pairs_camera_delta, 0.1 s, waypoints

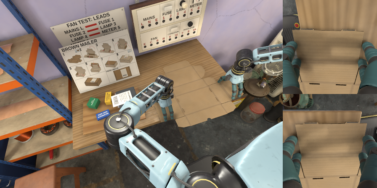R 509 -35 878, 14 59 79, 28 75 -60, 112, tips 19 -66 131, 19 66 131, -19 66 131, -19 -66 131. L 130 84 854, 13 58 80, -28 -75 59, 112, tips 19 66 131, 19 -66 131, -19 -66 131, -19 65 131. Base. Camera 1559, -12 -56 -82

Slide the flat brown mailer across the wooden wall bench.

R: position x=+5 y=+15 z=-11 rotation rx=-0.6 ry=+0.2 rz=+0.0 thumb thumb_x=+0 thumb_y=+0 thumb_z=+0 index index_x=+0 index_y=+0 index_z=+0 middle middle_x=+0 middle_y=+0 middle_z=+0 ring ring_x=+0 ring_y=+1 ring_z=+1 | L: position x=+6 y=+15 z=-11 rotation rx=-0.5 ry=+0.4 rz=+0.0 thumb thumb_x=+0 thumb_y=+0 thumb_z=+0 index index_x=+0 index_y=+0 index_z=+0 middle middle_x=+0 middle_y=+0 middle_z=+0 ring ring_x=+0 ring_y=-1 ring_z=+1 | base forward=+0 left=+0 turn_left=+0.0
